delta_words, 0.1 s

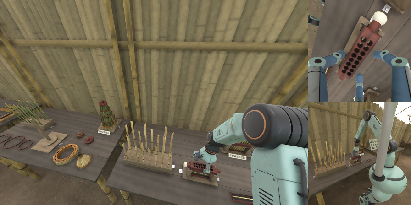R 324 716 340, -2 100 -2, 19 2 98, 77, tips 0 -48 146, 40 23 146, -40 23 146. Base. Head 11 34. Camera 854, 0 56 83, 100 0 0

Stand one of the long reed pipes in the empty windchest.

R right 1 up 28 tipaway 0 close 1t500501500i501500500m500500500 B500500500
